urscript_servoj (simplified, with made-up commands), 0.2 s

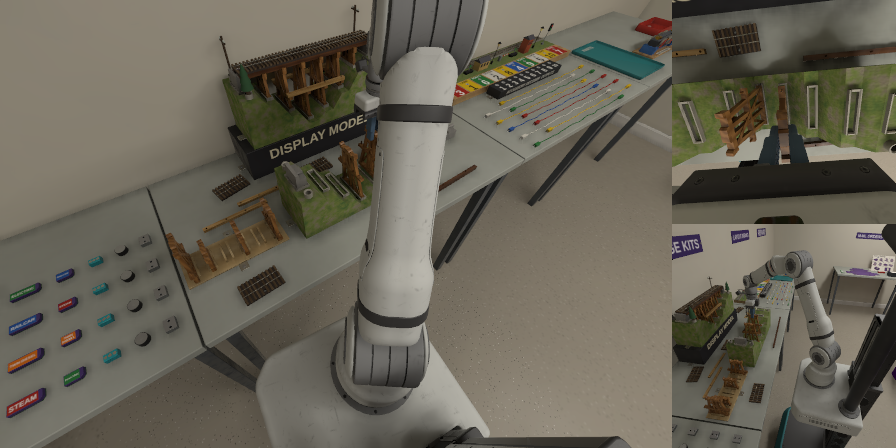R joints 30 25 94 0 61 -36, 533 -274 197, 0 1 -100, 10 -99 0, 11. Torso joints 503. Base. Head -27 53. Camera -10 117 676, 53 -27 -80, -45 -89 0
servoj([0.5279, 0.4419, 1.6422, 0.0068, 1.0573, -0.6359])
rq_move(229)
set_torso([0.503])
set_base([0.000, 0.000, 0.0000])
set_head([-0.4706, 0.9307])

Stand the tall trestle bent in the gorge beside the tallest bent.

servoj([0.5278, 0.4477, 1.6492, 0.0069, 1.0448, -0.6358])
rq_move(239)
